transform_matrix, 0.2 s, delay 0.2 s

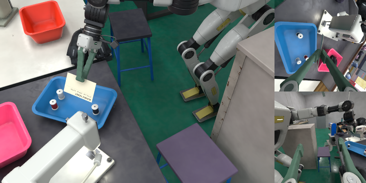R 536 -157 337, -18 98 -7, 98 18 9, 124. L 857 316 220, 48 40 -78, 59 51 62, 0. Camera 932 1087 1023, -23 -60 -77, -92 38 -2
right matrix: -0.103 0.979 -0.176 0.536 0.052 0.182 0.982 -0.157 0.993 0.092 -0.069 0.337; gripper: 0.124
left matrix: -0.651 0.591 0.477 0.857 0.759 0.510 0.404 0.316 -0.005 0.625 -0.781 0.220; gripper: 0.000

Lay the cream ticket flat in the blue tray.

right matrix: -0.101 0.979 -0.176 0.536 0.052 0.182 0.982 -0.157 0.993 0.090 -0.070 0.336
left matrix: -0.705 0.558 0.438 0.874 0.709 0.557 0.433 0.290 -0.003 0.616 -0.788 0.227
